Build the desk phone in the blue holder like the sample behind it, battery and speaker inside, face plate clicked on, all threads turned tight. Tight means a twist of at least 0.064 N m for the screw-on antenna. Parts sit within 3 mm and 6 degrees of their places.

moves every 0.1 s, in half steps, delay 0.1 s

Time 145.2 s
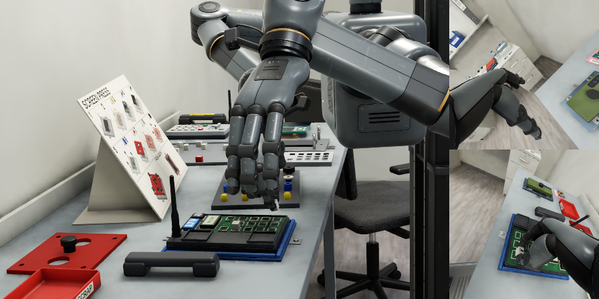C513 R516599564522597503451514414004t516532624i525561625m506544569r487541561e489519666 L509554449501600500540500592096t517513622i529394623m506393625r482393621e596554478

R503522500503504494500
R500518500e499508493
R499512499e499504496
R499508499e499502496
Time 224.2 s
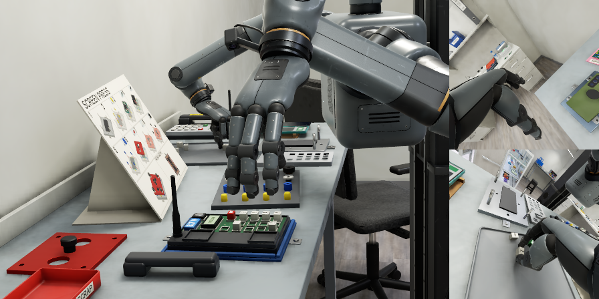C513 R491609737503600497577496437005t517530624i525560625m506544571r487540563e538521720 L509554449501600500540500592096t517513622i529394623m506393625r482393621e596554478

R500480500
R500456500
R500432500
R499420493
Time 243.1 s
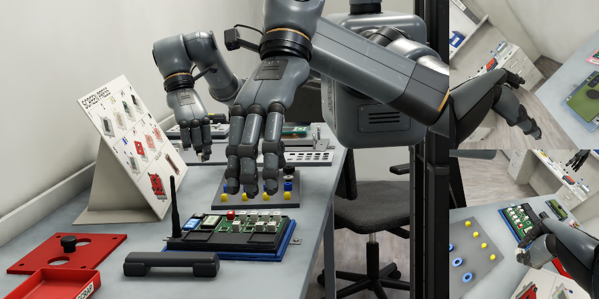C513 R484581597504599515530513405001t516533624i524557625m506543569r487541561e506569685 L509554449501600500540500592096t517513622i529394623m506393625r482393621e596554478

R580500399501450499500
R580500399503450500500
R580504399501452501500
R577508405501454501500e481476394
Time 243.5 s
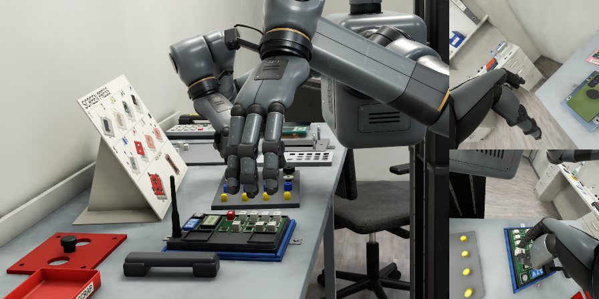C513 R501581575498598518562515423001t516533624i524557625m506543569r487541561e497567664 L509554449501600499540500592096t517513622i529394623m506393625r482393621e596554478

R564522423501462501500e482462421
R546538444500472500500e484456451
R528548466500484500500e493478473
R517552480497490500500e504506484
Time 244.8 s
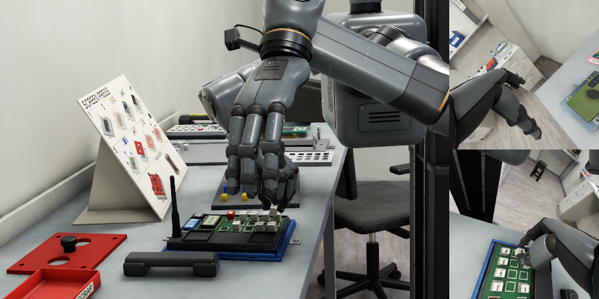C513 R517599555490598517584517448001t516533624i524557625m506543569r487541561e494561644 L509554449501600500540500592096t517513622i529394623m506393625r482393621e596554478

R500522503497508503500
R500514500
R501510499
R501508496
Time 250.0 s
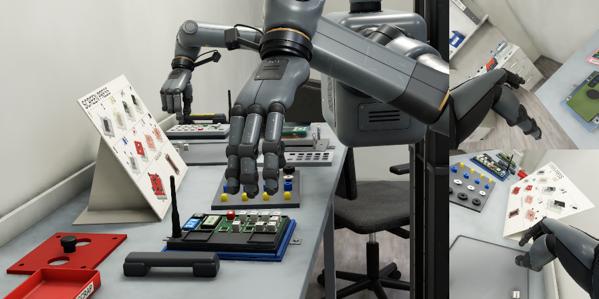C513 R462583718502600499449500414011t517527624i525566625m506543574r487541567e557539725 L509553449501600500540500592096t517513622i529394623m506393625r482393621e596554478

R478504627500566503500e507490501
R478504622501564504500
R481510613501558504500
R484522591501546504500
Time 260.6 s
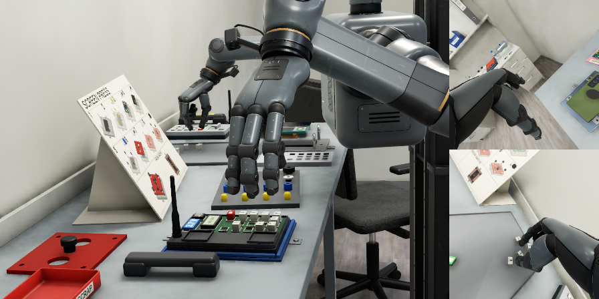C513 R470594744496600498411496454011t516527624i525565625m506543575r487540567e575541725 L509554449501600500540500592096t517513622i529394623m506393625r482393621e596554478

R497500500500440500500
R496500499499436501500
R496500499500436500500
R496500499500434500500e416508491
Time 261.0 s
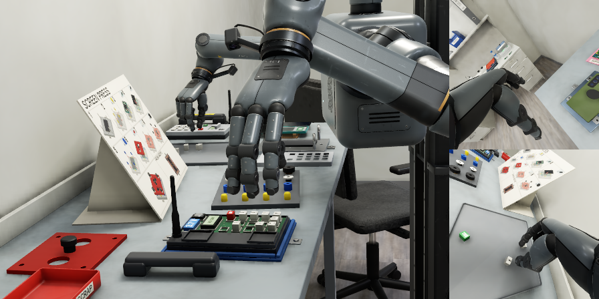C513 R469594743497600496441495420011t516527624i525565625m506543575r487540567e561545725 L509554449501600500540500592096t517513622i529394623m506393625r482393621e596554478

R496500499500434500500
R496498499500436500500
R496500496501436499500
R496502496501436499500e418496475
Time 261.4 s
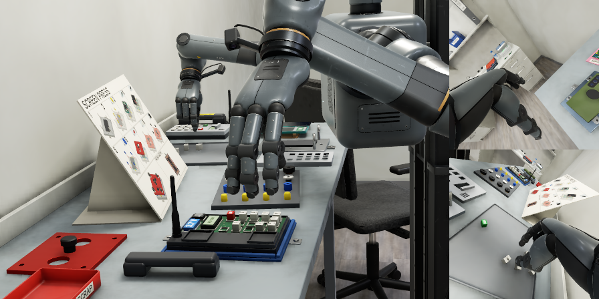C513 R469594743499600495485495401011t516527624i525565625m506543575r487540567e543548722 L509554449501600500540500592096t517513622i529394623m506393625r482393621e596554478

R494504497500442500500e431480477
R496504499500450500500e442462482
R499506499501456499500e455454483
R500506500501462499500e459456482
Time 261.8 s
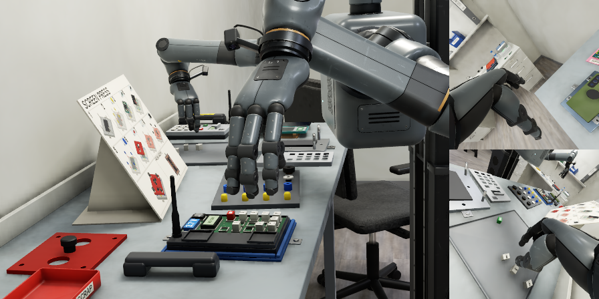C513 R468595742501600495526495404011t516527624i525565625m506543575r487540567e529544717 L509554449501600500540500592096t517513622i529394623m506393625r482393621e596554478

R500510500500462500500e459466479
R500512500500464500500e459476479
R500518500501470499500e470492482
R500522500501478499500e476504485
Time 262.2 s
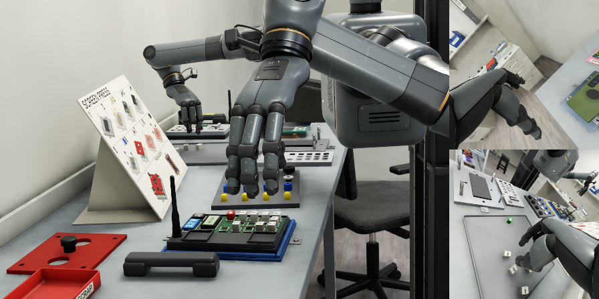C513 R467597742502600496551496414011t516527624i525565625m506543575r487540567e520536713 L509554449501600500540500592096t517513622i529394623m506393625r482393621e596554478

R500516500501488499500
hold
R501502501500500500500
hold
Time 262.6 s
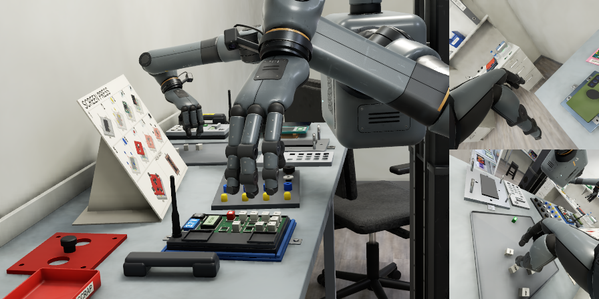C513 R467600742502600497558496418011t516527624i525565625m506543575r487540567e517537711 L509554449501600500540500592096t517513622i529394623m506393625r482393621e596554478

hold
R510512504
R517526508
R517530508
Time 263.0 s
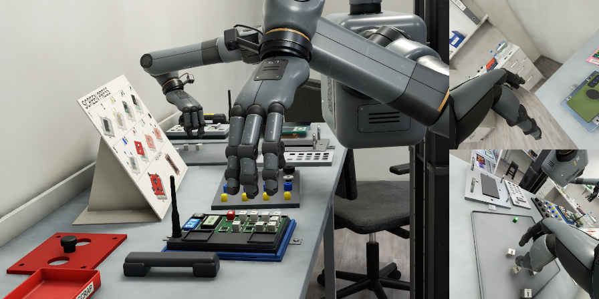C513 R469602743502600497557496418011t516527624i525565625m506543575r487540567e518537711 L509554449501600500540500592096t517513622i529394623m506393625r482393621e596554478

R511528506
R506526503
R501520499
R500512500
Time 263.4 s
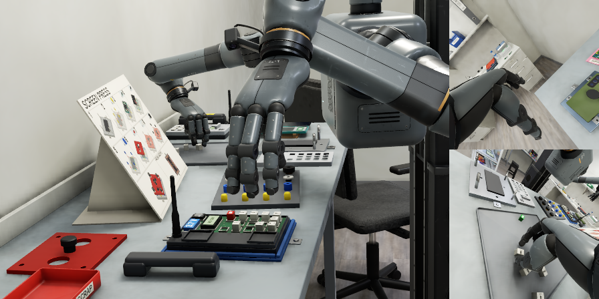C513 R471608744502600496557496418011t516527624i525565625m506543575r487540567e518540712 L509554449501600500540500592096t517513622i529394623m506393625r482393621e596554478

hold
hold
hold
Rt500506500i499494500
hold
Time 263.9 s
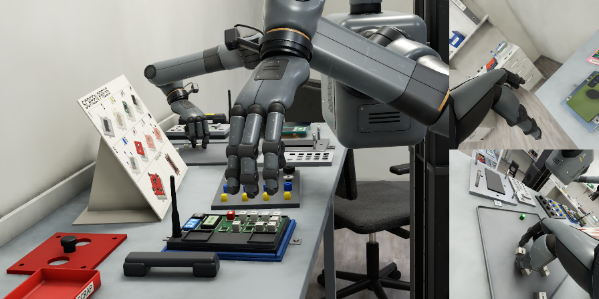C513 R471609744502600497557496418011t516527624i525565625m506543575r487540567e518541711 L509554449501600500540500592096t517513622i529394623m506393625r482393621e596554478

Ri499494500
Rt500505500i499493500
Rt500505500i499494500
Rt501501500i500497499
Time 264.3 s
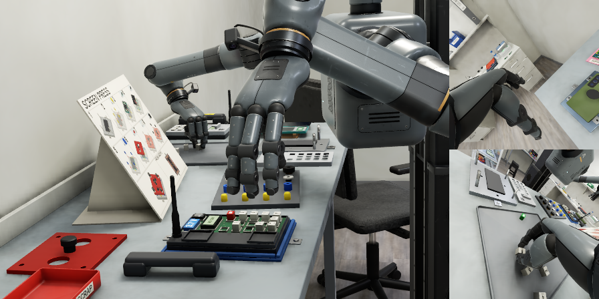C513 R471609744502600497557496418002t516533624i524558626m506543575r487540567e518541711 L509554449501600500540500592096t517513622i529394623m506393625r482393621e596554478

Rt501504498i499495497m500500499r500500498
Rm500500497r500500497
Rt501508498i499493498
Rt501507499m500500497r500500497
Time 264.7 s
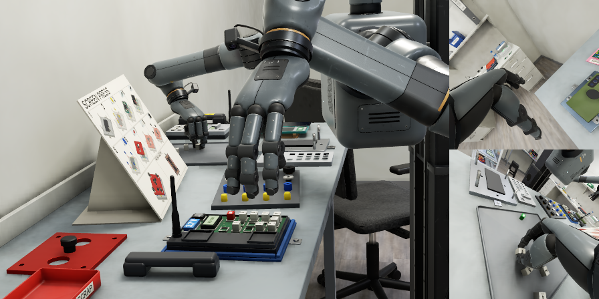C513 R471609744502600497557496418001t516533623i524557625m506543573r487541564e518541711 L509554449501600500540500592096t517513622i529394623m506393625r482393621e596554478

hold
Rm500500498
hold
R500490500
R500470500
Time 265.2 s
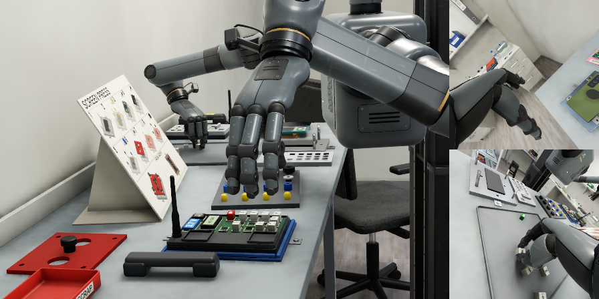C513 R471609744502600497557496418000t516533624i524557625m506543570r487541562e518541711 L509554449501600500540500592096t517513622i529394623m506393625r482393621e596554478

R500446500
R501424499e517456514 Le500498500
R504416482500498500500e531434520
R511420449500496497500e553426526
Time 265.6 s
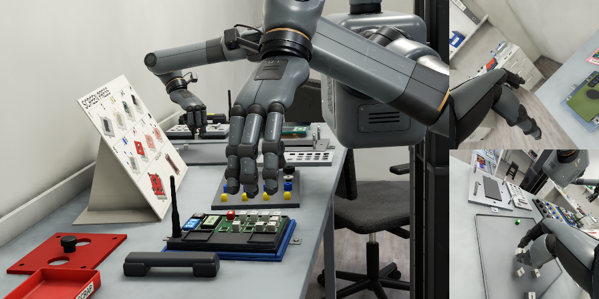C513 R470598744502600497557496418000t516533624i524557625m506543570r487541562e521535714 L509554449501600500540500592096t517513622i529394623m506393625r482393621e596554478

R519440418499496496500e565438528
R525466392497494494500
R526488377499492493500
R526498371499492493500
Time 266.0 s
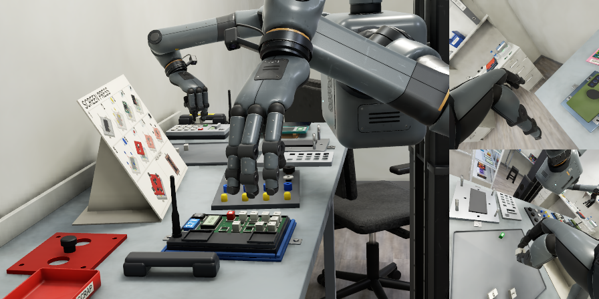C513 R474585728505600497560495420000t516533624i524557625m506543570r487541562e534521719 L509554449501600500540500592096t517513622i529394623m506393625r482393621e596554478

R524500373497494494500
R526502371497494494500
R524500370500492494500
R526500371500492494500
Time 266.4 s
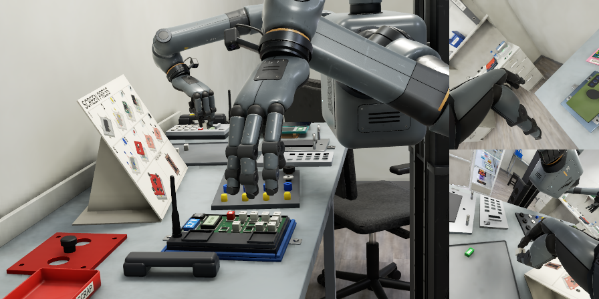C513 R480585701509600497564492424000t516533624i524557625m506543570r487541562e540518721 L509554449501600500540500592096t517513622i529394623m506393625r482393621e596554478

R524500373497492494500
R524502373497494494500
R523500371500494494500e462504488
R523500374500492494500
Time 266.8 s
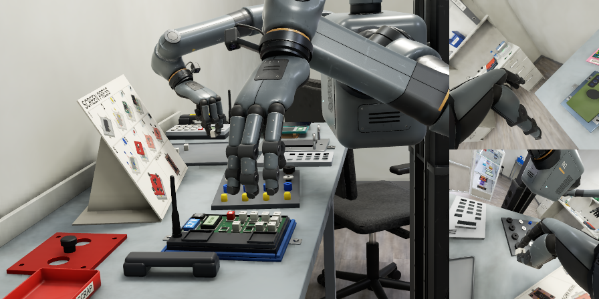C513 R486585674514599498568489428000t516533624i524557625m506543570r487541562e538518720 L509554449501600500540500592096t517513622i529394623m506393625r482393621e596554478

R523500371499492496500
R524500373499494496500
R526500371500492494500e432516467
R524500373500492494500e425518457
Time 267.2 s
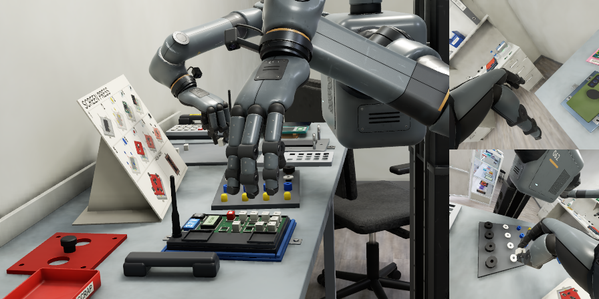C513 R491585646518598500572487431000t516533624i524557625m506543570r487541562e527521716 L509554449501600500540500592096t517513622i529394623m506393625r482393621e596554478

R523500371499492496500e420522447
R523502371499494496500e422520437
R523502371499494496500e422522426
R524500373500494494500e424520414
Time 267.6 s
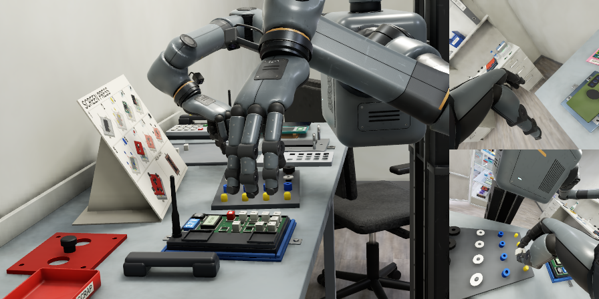C513 R497585619522598502575484436000t516533624i524557625m506543570r487541562e510525704 L509554449501600500540500592096t517513622i529394623m506393625r482393621e596554478

R523498371499494496500e430518406
R524500370499492496500e436520394
R524500370499492496500t503506498m500501499r500501499e444522389
R524502370500494494500e454520382
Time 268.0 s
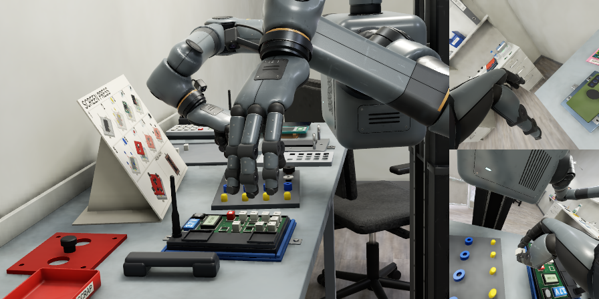C513 R502585592526596504578482440000t516533624i524557625m506543570r487541562e495528684 L509554449501600499540500592096t517513622i529394623m506393625r482393621e596554478

R523506377500494494500e467518383
R520518388499494496500e479524393
R516526407497496497500e491526410
R512538433499498499500e498528434
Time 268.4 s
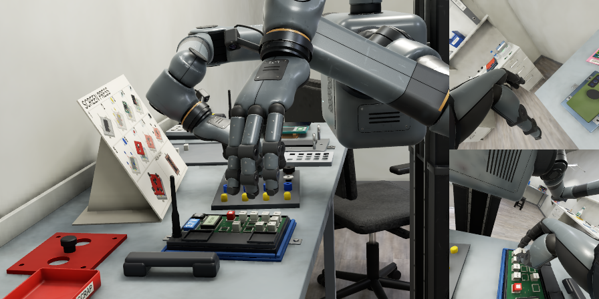C513 R508587567530595507580479444001t517533624i524557625m506544569r487541561e487533659 L509554449501600500540500592096t517513622i529394623m506393625r482393621e596554478

R505546460e502530458
R503550483e503528477
R501540493e503522489
R500520497e501512496
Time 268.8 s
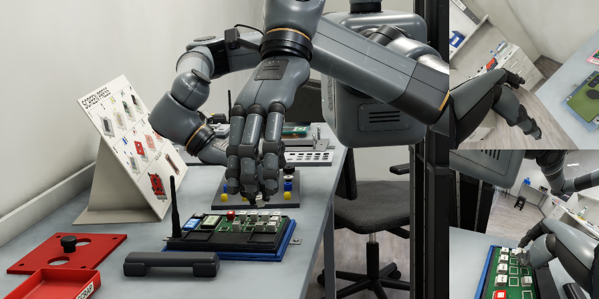C513 R510596557531595508581478445001t517533624i524557625m506544569r487542561e487538649 L509554449501600500540500592096t517513622i529394623m506393625r482393621e596554478

hold
hold
hold
hold
R503512503499500499500
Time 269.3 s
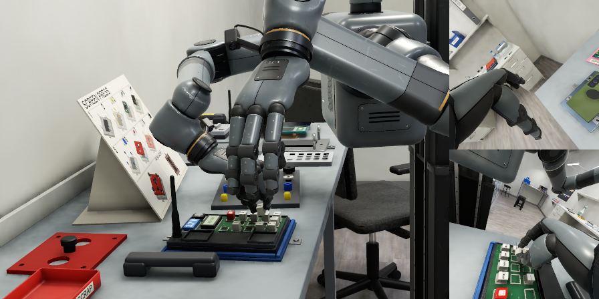C513 R510598556531595507581478445001t517533624i524557625m506544569r487541561e487540648 L509554449501600500540500592096t517513622i529394623m506393625r482393621e596554478

R504522504497500497500
R503522503t501506499
R501516501
R501512499
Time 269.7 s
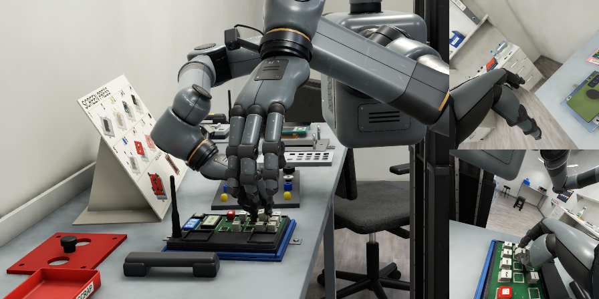C513 R510602557532595506580476445001t517533624i524557625m506544569r487542561e488542649 L509554449501600500540500592096t517513622i529394623m506393625r482393621e596554478

R500508497
R497504497
R496504499
hold
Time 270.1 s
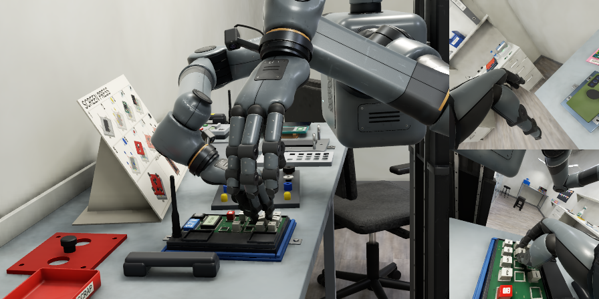C513 R510604556532595506580476445001t516533624i524557626m506544569r487542561e488544648 L509554449501600500540500592096t517513622i529394623m506393625r482393621e596554478

R496502499
R496502499
R494502500
hold
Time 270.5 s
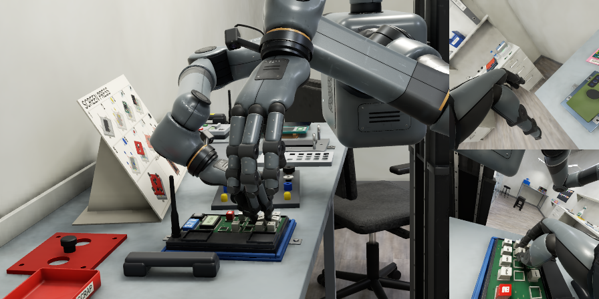C513 R510604556532595506580476445000t517534624i524558626m506544569r487542561e488544648 L509554449501600500540500592096t517513622i529394623m506393625r482393621e596554478

R496502499500500500500
hold
hold
R497502503493500501500t499504499e499496513
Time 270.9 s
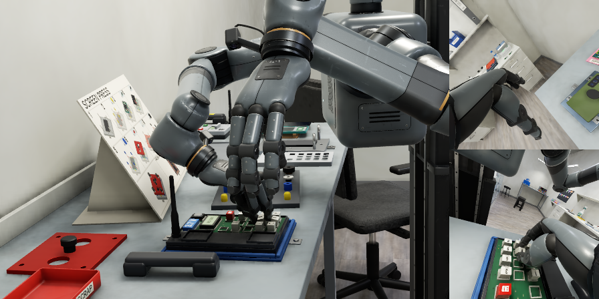C513 R510604556532594506580476445000t517535624i524558626m506544569r487542561e488544647 L510553449501600500540500592096t517513622i529394623m506393625r482393621e596554478

R499502504486502503500
R500502506483502506500
R500502506484502504500t500503499i500494498
R497502503489502503500t500501500i500498500
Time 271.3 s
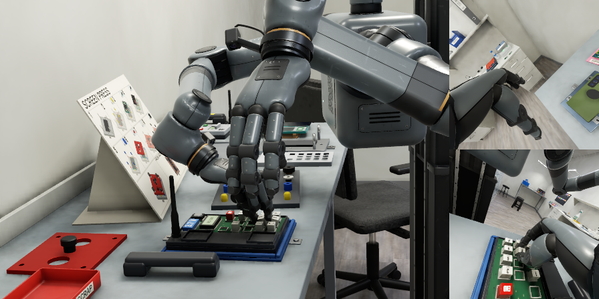C513 R510604557530595498580474447000t517535624i524558626m506544569r487542561e488544652 L509554449501600500540500592096t517513622i529394623m506393625r482393621e596554478

R496502501t501499500i500501500
R496502501t501498500i500501500
R496502501t500496500i500501499
Rt500495500i500501499
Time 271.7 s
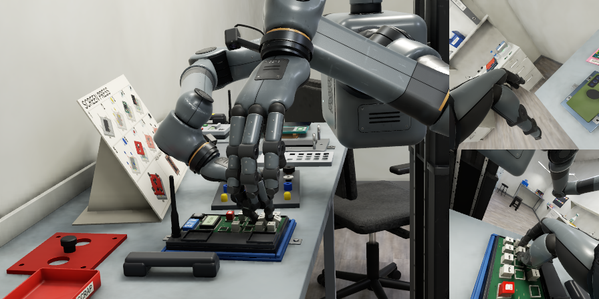C513 R509604557529596494580472447000t517536623i525561626m506544569r487542561e488545654 L509554449501600500540500592096t517513622i529394623m506393625r482393621e596554478

R499500501t500491501i501504499m500500501r500500501
Rt499490501i500503499m500500503r500499503
Rt499490501i500501499m500499505r500499504
Rt499497501i500499500r500499504
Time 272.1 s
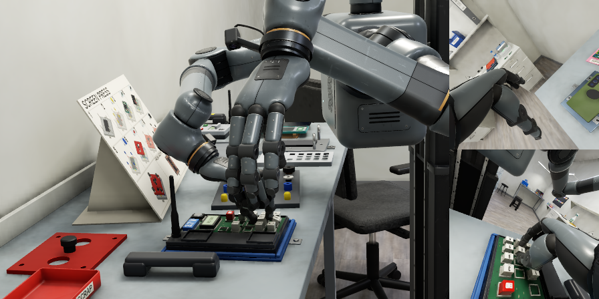C513 R509604557529596494580472447007t517531623i525564625m506544570r487541562e488545654 L509554449501600500540500592096t517513622i529394623m506393625r482393621e596554478

Rt500502500i500498500m500500503
hold
Rt500503500
hold
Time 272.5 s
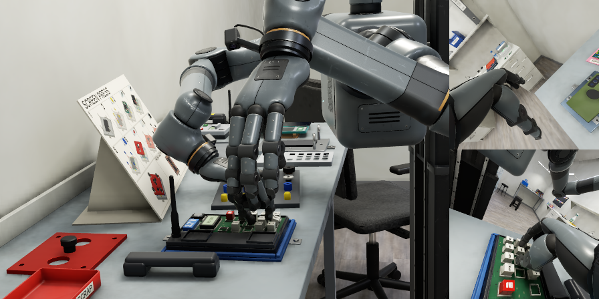C513 R509604557529596494580472447008t517529624i525563625m506544574r487540566e488545654 L509554449501600500540500592096t517513622i529394623m506393625r482393621e596554478

R500498500t500501500
R497488500
R496474501t500497500i500502500
R496454501t500494500i501505500e496474504
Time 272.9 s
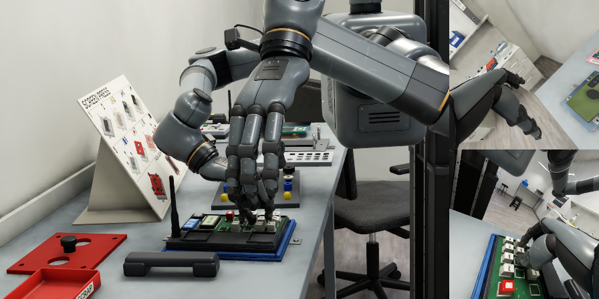C513 R509603557529596493580472447006t517530624i525563625m506544574r487540566e488545655 L509554449501600500540500592096t517513622i529394623m506393625r482393621e596554478

R496436504e496466510
R490422530501508501500e499456547
R481422562501518501500e506448585
R471444595500526503500e522458617
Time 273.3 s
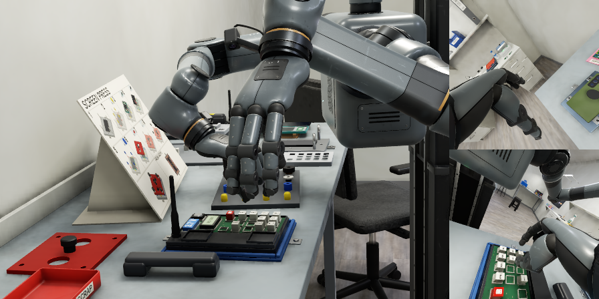C513 R508590559528596493579473446014t517525624i525568625m506544574r487540566e487538659 L509554449501600500540500592096t517513622i529394623m506393625r482393621e596554478

R466474618500532503500e538468635
R463494626503536503500e558476638
R461500625503536503500e572474627
R463500623503534503500e583472612
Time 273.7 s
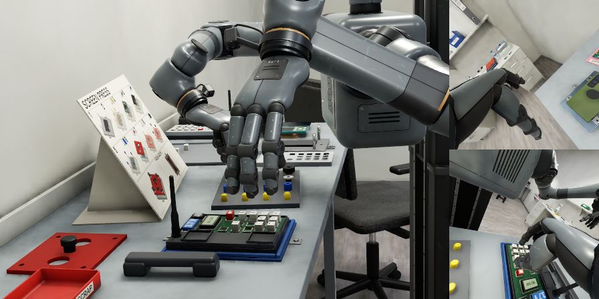C513 R500583583523596488565475429015t517525623i525568625m506544574r487540566e496530687 L509553449501600500540500592096t517513622i529394623m506393625r482393621e596554478

R461500625504536504500e594476604
R461500622506536503500e598476588
R461500625504534501500e597470570
R461500625504534501500e601468557
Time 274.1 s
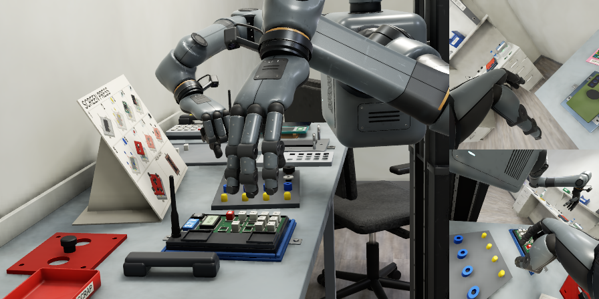C513 R492583609516597484545478413015t517525623i525568625m506544574r487540566e516524709 L509553449501600500540500592096t517513622i529394623m506393625r482393621e596554478

R460500623504536504500e594470542
R461500622506536503500e589472532
R460500623506536503500
R460500623506534503500
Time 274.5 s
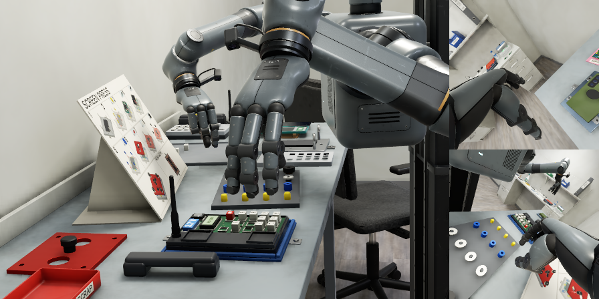C513 R483583636510598483520481404015t517525623i525568625m506544574r487540566e536518719 L509553449501600500540500592096t517513622i529394623m506393625r482393621e596554478

R461500625506534503500
R461500622506536500500
R461502622506536500500
R460502623507536501500
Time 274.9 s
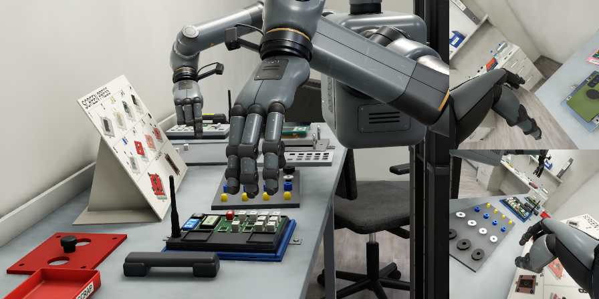C513 R475583663504599484495484401015t517525623i525568625m506544574r487540566e550514722 L509554449501600500540500592096t517513622i529394623m506393625r482393621e596554478

R460500623507536501500
R460500623506536500500
R461500622506534500500
R461502622507534501500
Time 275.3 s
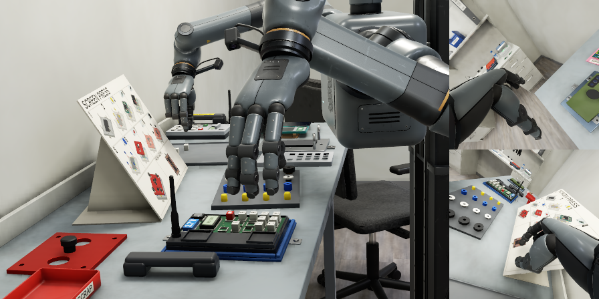C513 R466583689500599487469488406015t517525623i525568625m506544574r487540566e554512722 L509554449501600500540500592096t517513622i529394623m506393625r482393621e596554478

R460502621507536501500
R460500623506536500500
R459500622507536499500
R459504622507536499500e463516497
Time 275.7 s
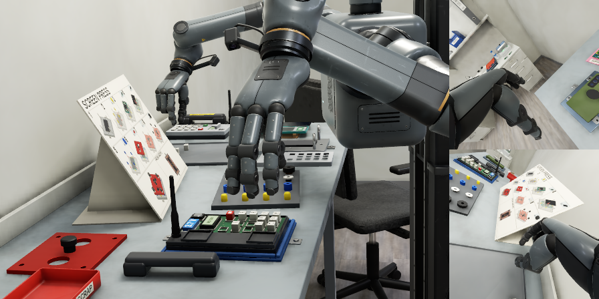C513 R457583716497600491445491417015t517525623i525568625m506544574r487540566e551515722 L509554449501600500540500592096t517513622i529394623m506393625r482393621e596554478

R460508618506534500500
R465518598506528500500
R475536577504524499500
R482546550503516500500
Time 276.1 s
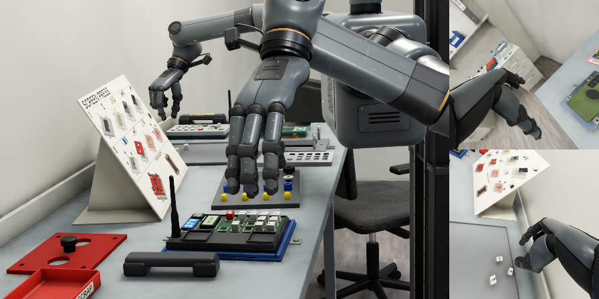C513 R450585741497600495426494433015t517525623i525568625m506544574r487540566e542520721 L509554449501600500540500592096t517513622i529394623m506393625r482393621e596554478

R488552530503510500500
R493554516
R497550506
R500532500
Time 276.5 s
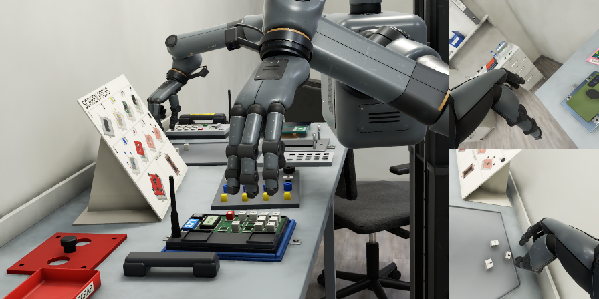C513 R447596749497600497421496439015t517525623i525568625m506544574r487540566e535526720 L509554449501600500540500592096t517513622i529394623m506393625r482393621e596554478

hold
hold
R499498499
hold
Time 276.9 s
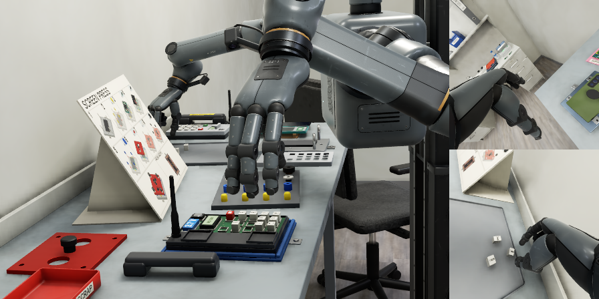C513 R447600749497600497421496439015t517525623i525568625m506544574r487540566e534528720 L509554449501600500540500592096t517513622i529394623m506393625r482393621e596554478

hold
hold
hold
R504514493
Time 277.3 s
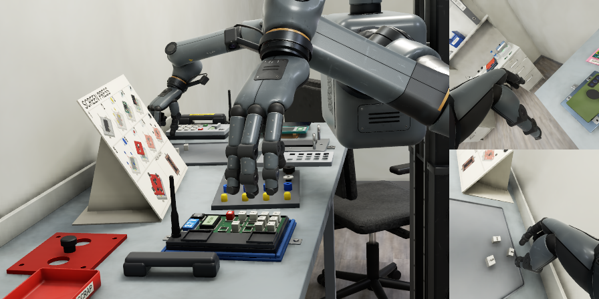C513 R447600749497600497421496439015t517525623i525568625m506544574r487540566e534528720 L509554449501600500540500592096t517513622i529394623m506393625r482393621e596554478

R506526486
R504530487
R504526493
R501524496e496502496
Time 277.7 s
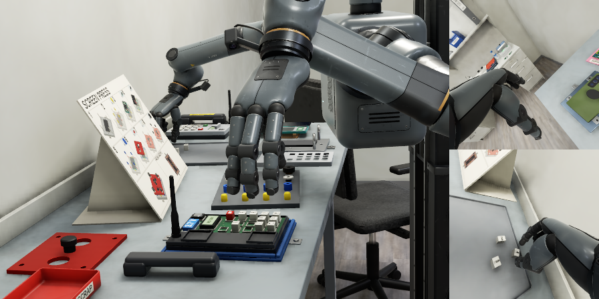C513 R447605747497600497421496439015t517525623i525568625m506544574r487540566e535529720 L509554449501600500540500592096t517513622i529394623m506393625r482393621e596554478

R501520499
R500510500
R501504501
R500500500
